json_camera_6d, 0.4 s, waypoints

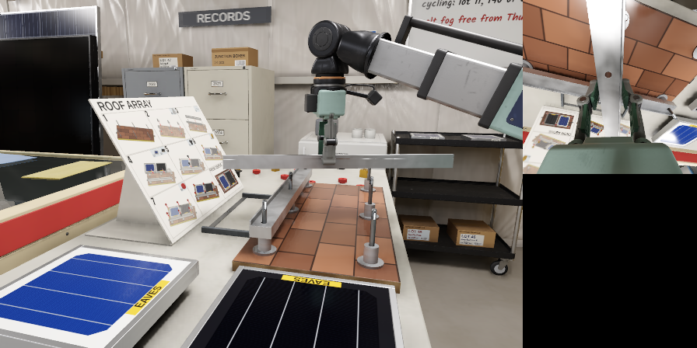R 136 -38 763, 0 98 22, 5 22 -97, 36. Base. Camera 1157, 0 -98 -22
{"arm": {"position": [0.136, -0.038, 0.763], "rotation": [0.999, -0.009, 0.047, 0.048, 0.222, -0.974], "gripper": 0.036}, "base": [0.000, 0.000, 0.000]}

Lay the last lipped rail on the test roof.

{"arm": {"position": [0.159, -0.033, 0.749], "rotation": [0.858, -0.119, 0.499, 0.513, 0.186, -0.838], "gripper": 0.026}, "base": [0.000, 0.000, 0.000]}
